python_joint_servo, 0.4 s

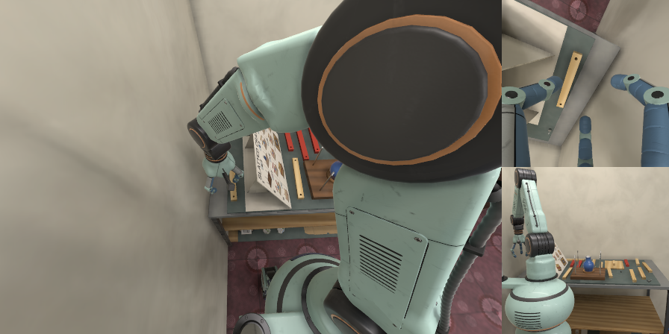R joints -41 19 115 -5 40 -40, 340 288 198, 5 2 -100, 10 99 3, 72, tips 0 -42 146, 39 23 147, -39 22 146. Torso joints 319. Base. Camera 38 207 737, 54 -3 -84, -5 -100 0
arm.servo_j([-0.710, 0.333, 2.011, -0.093, 0.692, -0.691])
arm.gripper.move(0.072)
arm.move_thumb(0.000, -0.042, 0.146)
arm.move_index(0.039, 0.023, 0.147)
arm.move_middle(-0.039, 0.022, 0.146)
torso.move(0.319)
base.move(0.000, 0.000, 0.000)

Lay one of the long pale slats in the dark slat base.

arm.servo_j([-0.592, 0.607, 1.849, -0.074, 0.608, -0.931])
arm.move_thumb(0.000, -0.043, 0.146)
